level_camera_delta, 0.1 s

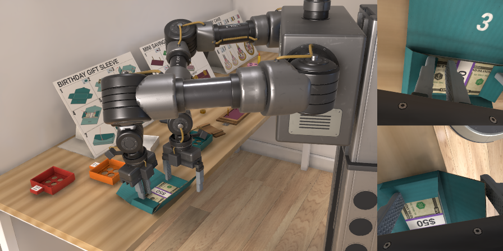R -41 709 1077, 1 100 -1, 80 -2 -59, 110. L -156 713 1031, 9 99 14, 59 -17 79, 16. Base. Camera 736, -2 43 90, 100 4 0

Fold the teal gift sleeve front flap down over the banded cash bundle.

R496501502499501499501 L499511498500500499501 B500500500
